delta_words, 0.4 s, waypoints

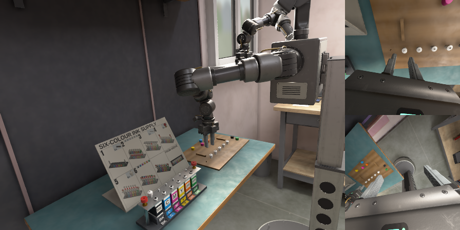R 481 176 1515, 0 100 0, 89 0 46, 110. L 154 509 1092, 0 100 0, 83 0 56, 32. Base. Camera 606, -3 28 96, 100 10 0

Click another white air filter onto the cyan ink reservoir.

R near 1 L right 5 down 61 away 5 cw 1 open 1 B500500500
